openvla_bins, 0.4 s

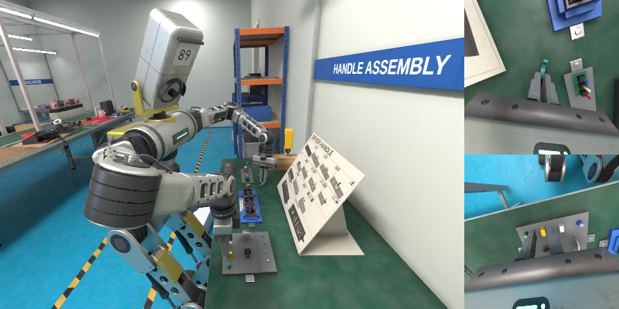R -19 272 637, 5 93 35, 0 -35 94, 23. L 154 126 1072, -5 98 19, -87 -14 47, 7. Base. Camera 524, -4 -94 -35

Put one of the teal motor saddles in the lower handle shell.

128 128 128 128 128 128 54 123 94 106 129 140 130 1 128 128 128
